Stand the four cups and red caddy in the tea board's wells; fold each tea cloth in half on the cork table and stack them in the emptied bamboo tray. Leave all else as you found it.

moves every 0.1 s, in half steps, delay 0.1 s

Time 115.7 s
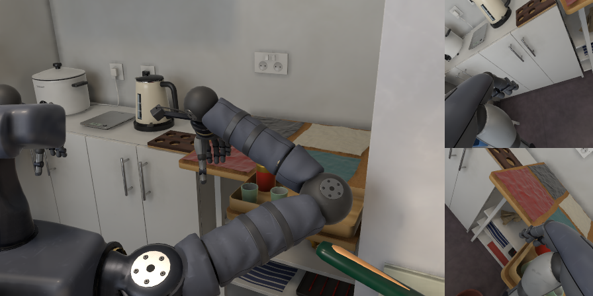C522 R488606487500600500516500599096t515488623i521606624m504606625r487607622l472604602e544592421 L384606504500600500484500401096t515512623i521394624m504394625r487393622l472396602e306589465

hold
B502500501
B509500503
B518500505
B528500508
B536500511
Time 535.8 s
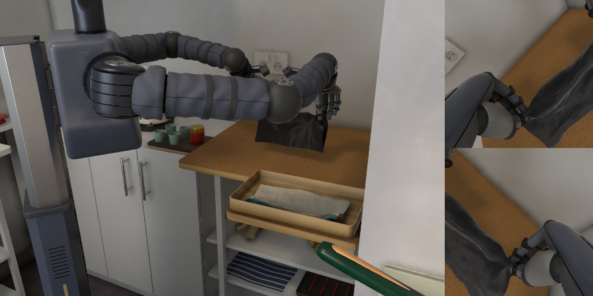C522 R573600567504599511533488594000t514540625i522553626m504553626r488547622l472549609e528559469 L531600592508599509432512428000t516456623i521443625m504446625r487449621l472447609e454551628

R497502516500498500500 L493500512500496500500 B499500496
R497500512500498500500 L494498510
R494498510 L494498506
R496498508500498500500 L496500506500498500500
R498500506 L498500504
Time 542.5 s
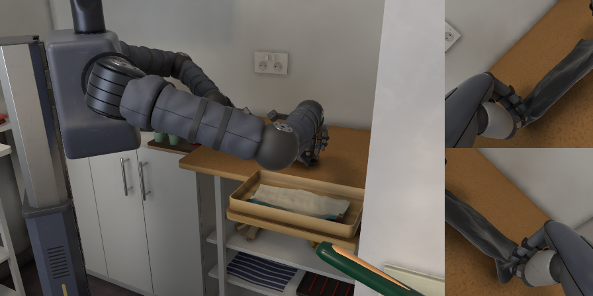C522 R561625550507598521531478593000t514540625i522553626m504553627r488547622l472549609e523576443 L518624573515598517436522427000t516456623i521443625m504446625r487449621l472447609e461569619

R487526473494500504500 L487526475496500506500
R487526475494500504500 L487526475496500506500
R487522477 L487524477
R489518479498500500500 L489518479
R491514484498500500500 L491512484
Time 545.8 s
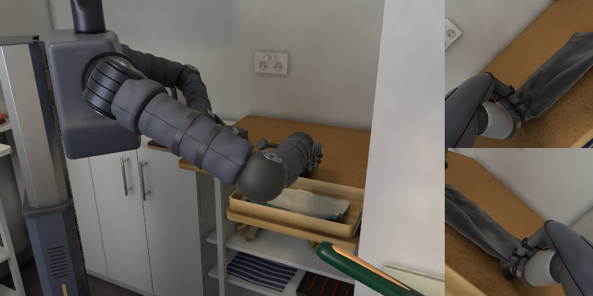C522 R555630537512592537529461587000t514540625i522553626m504553626r488547622l472549609e515581424 L511629561519596521437528428000t516456623i521443625m504446625r487449621l472447609e468575609

R498468502490500503500e514476505 L496468500e518452503
R496464502488500503500 L494464500498500502500e512456505
R496460502488500503500 L496462502e508458508
R496462502488500505500 L496464504496500504500e506458504
R494464504488500505500 L494466502494500506500e504454508
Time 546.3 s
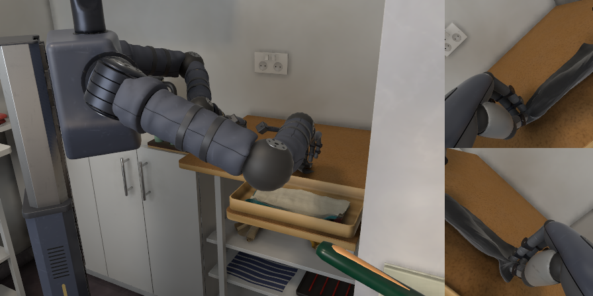C522 R554621537509596527530471591000t514540625i522553626m504553627r488547622l472549609e519575426 L510620561518596520437527427000t516456623i521443625m504446625r487449621l472447609e471563610

R496468504488500503500 L496468502492500508500e499452514
R494466504488500503500 L496468502492500510500e499448510
R494464504488498505500 L494464504492500510500e495446514
R494462504488498505500 L494460504490500509500e493444516
R494462504488500503500e508484508 L494462504490500507500e489442513
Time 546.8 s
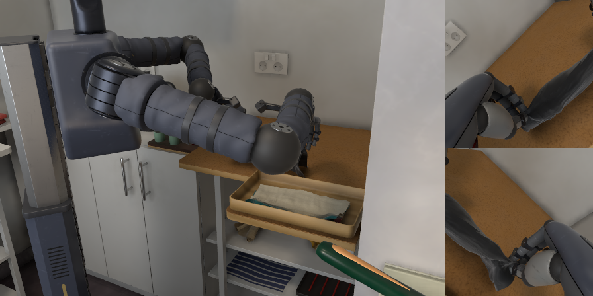C522 R552611537505599516531483594000t514541625i522553626m504553627r488547622l472549609e523568430 L508611561511599512435516426000t516456623i521443625m504446625r487449621l472447609e470549613

R492464502488500503500e511476515 L494466502492500508500e489450511
R494470502490500503500e511472513 L494472502494500508500e492462508
R498478502494500502500 L496478502494500506500e490470507
R498486502496500502500 L498486502e494476504
L500492500498500502500e496486504
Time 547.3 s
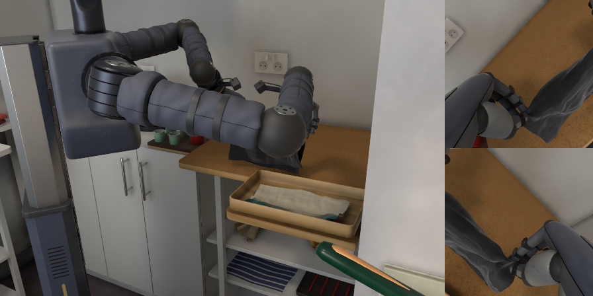C522 R551604537503600508531492595000t514541624i522553626m504553627r488547622l472549609e525563433 L507603561505600505434507425000t516456623i521443625m504446625r487449621l472447609e467538615

L500498500e500496498
hold
hold
hold
hold
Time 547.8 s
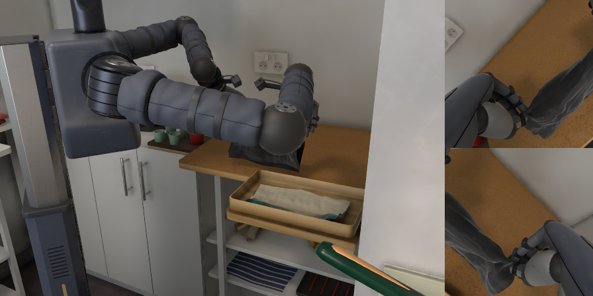C522 R551603537502600507531493595000t514541624i522553626m504553627r488547622l472549609e525563433 L507603561504600505434506425000t516456623i521443625m504446625r487449621l472447609e467538615

hold
hold
hold
hold
hold
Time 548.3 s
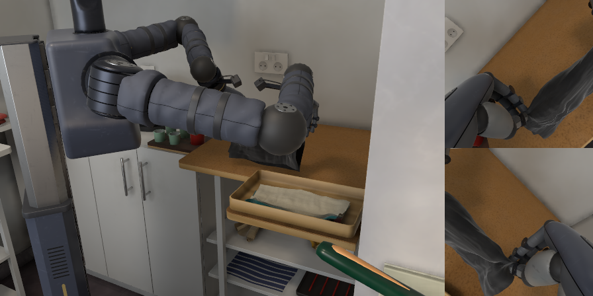C522 R551603537502600507531493595000t514541624i522553626m504553627r488547622l472549609e525563433 L507603561504600505434506425000t516456623i521443625m504446625r487449621l472447609e467538615

hold
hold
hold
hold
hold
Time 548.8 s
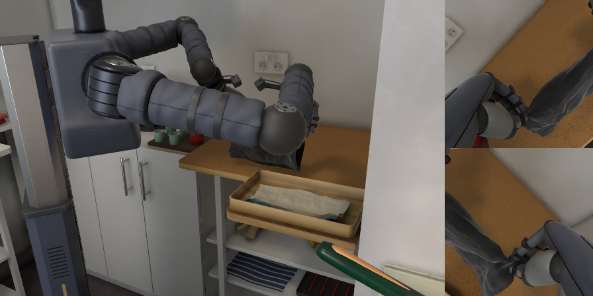C522 R551603537502600507531493595000t514541624i522553626m504553627r488547622l472549609e525563433 L507603561504600505434506425000t516456623i521443625m504446625r487449621l472447609e467538615

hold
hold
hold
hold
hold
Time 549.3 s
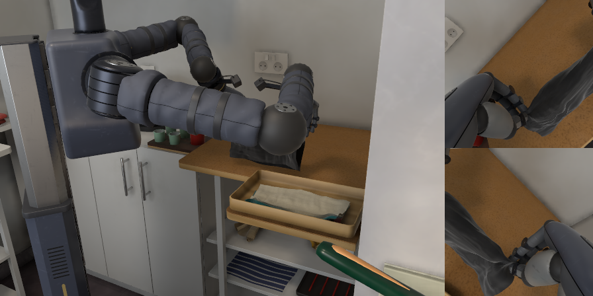C522 R551603537502600507531493595000t514541624i522553626m504553627r488547622l472549609e525563433 L507603561504600505434506425000t516456623i521443625m504446625r487449621l472447609e467538615

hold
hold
R502502502 L500502504
R504506506 L502506506
R505512510498500500500 L503512510
R507516514 L507516514
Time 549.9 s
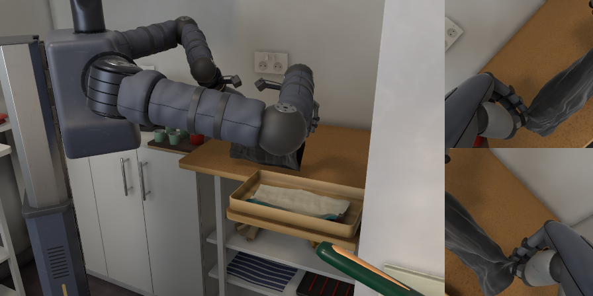C522 R551604538502600507531493595000t514541624i522553626m504553627r488547622l472549609e525564435 L507604562504600505434506425000t516456623i521443625m504446625r487449621l472447609e467539616

R507518518498500500500 L509518518498500502500
R509518520 L511520521
R513518523498500500500 L511518525
R513516525 L511516525498500500500
R513514525498500502500 L513514525
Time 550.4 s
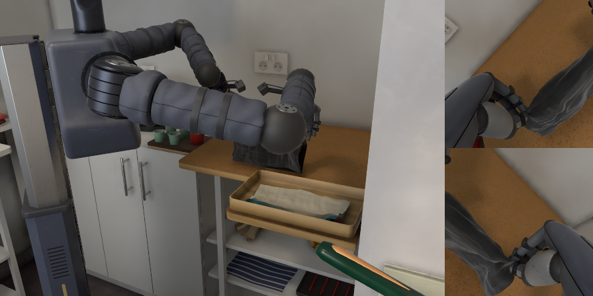C522 R554609544502600505531495595000t514541624i522553626m504553627r488547622l472549609e526566442 L510609568503600503434505425000t516456623i521443625m504446625r487449621l472447609e463541620

R513512527 L515512527
R513512527 L513512527500500502500
R513514525 L513514527
R513514525498500500500 L513514525
R513514525 L513514525498500500500e490500507
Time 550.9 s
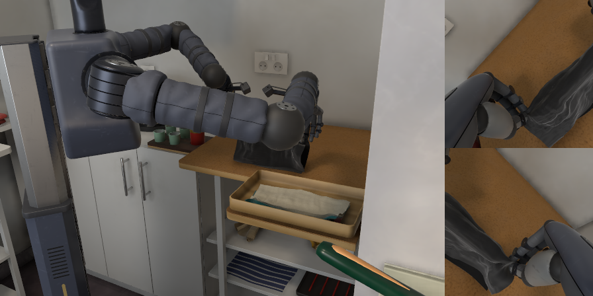C522 R557612550501600504531496595000t514541624i522553626m504553627r488547622l472549609e527567449 L513612574502600503434503425000t516456623i521443625m504446625r487449621l472447609e460543623

R513516525 L513516525
R513518525498502500500 L511518525
R513518525 L511518523498500502500
R513516523 L513518525
R511518523 L511518523
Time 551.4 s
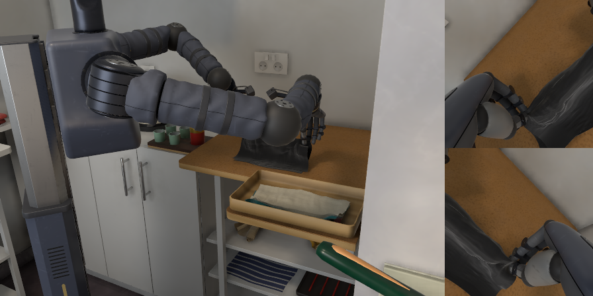C522 R561617558500600502532498595000t514541624i522553626m504553627r488547622l472549609e526569459 L517617581501600501434501425000t516456623i521443625m504446625r487449621l472447609e457545626

R511520523498500500500 L511520523
R511520521 L511520521500500500500
R511520521 L511520523498500502500
R511520521 L509522520
R511520523498500500500 L509522520
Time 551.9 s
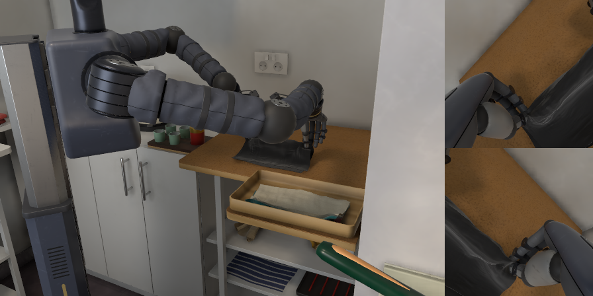C522 R564623564500600501532499595000t514541624i522553626m504553627r488547622l472549609e525571468 L520623588500600500434500424000t516456623i521443625m504446625r487449621l472447609e455547628

R511522523 L511520521
R511522521 L511520523
R511520521 L511522523
R511520521i498487495 L511520521e498502502
R509518518 L509518518
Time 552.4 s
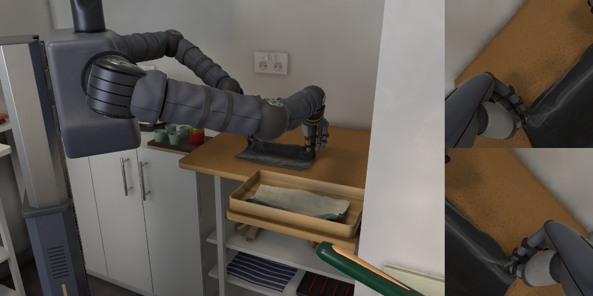C522 R567629570500600500531500595000t514541624i522553626m504553627r488547622l472549609e522573478 L523629593500600500434500425000t516456623i521443625m504446625r487449621l472447609e454550628

R507516514 L507514514
R507510510 L505510510
R504508508 L504508508
hold
hold
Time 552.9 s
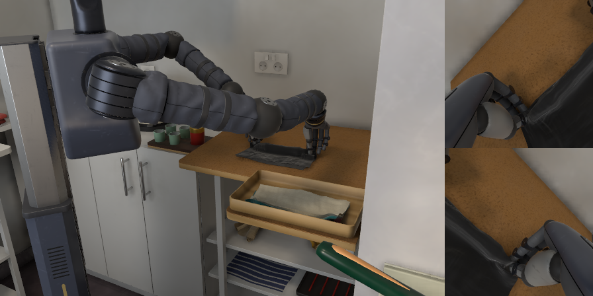C522 R568632573500600500531500595000t514541624i522553626m504553627r488547622l472549609e520573483 L525632597500600500434500425000t516456623i521443625m504446625r487449621l472447609e454551628

hold
hold
R502500502t503518493i498487495 L500500502
R502500504t502510496i499494497m500498498r499505500l499505501 L502500504t500495497i500503498m500499499r500496501l499495501
R504500506t501495499i499506499m499508499r499516501l499512501 L502500506t500509501i500495500m500491500r500489501l499490501
R504500508t501485500i500517500m500515499r500518500l500519501 L504500508t499518502i500489501m500486501r500485500l500484500
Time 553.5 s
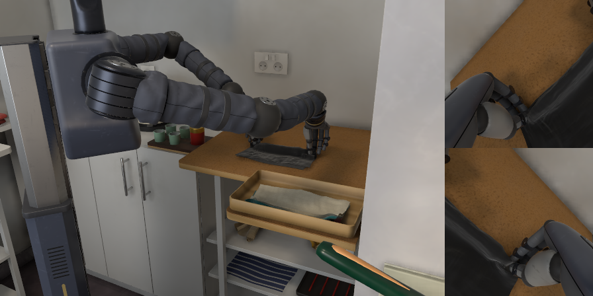C522 R569632573500600500532500595000t514541624i521554626m504554626r487550622l472552609e519573485 L525632597500600500434500425000t516456622i521442625m504445625r487447622l472445609e453551628

R503500510t501483500i500515499m500515499r501512499l500514500 L505502510t499520502i500488501m500487501r500490499
R503500512t500487501m500509500r500509499 L505502510t499513501i500493500r500491500l501491500
R505500512502500500500t500495500i500502499l501505499 L505500510t500505500i500498500m500498500
R505500512e493488520 L505500510502500498500
R505500510502500498500r500501500e497488518 L503500512r500499500
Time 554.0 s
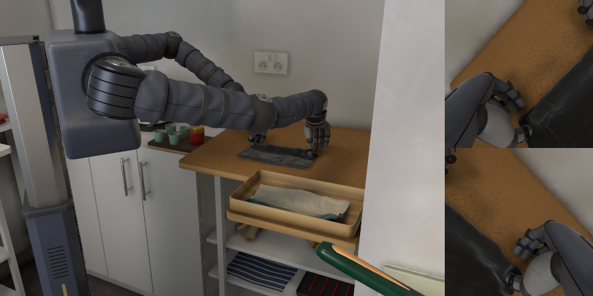C522 R570633577500600501531499595030t515525624i521569625m504569625r487569622l472570609e517572490 L526633600500600500434500425030t515475624i521431625m504431625r487431622l472429610e453551629

R505500510504500498500e497492516 L503500512502500498500
R503500510 L503500510502500498500
R503498510502500498500 L504500508502500498500
R502500508 L502500506
R502500504 L502500504
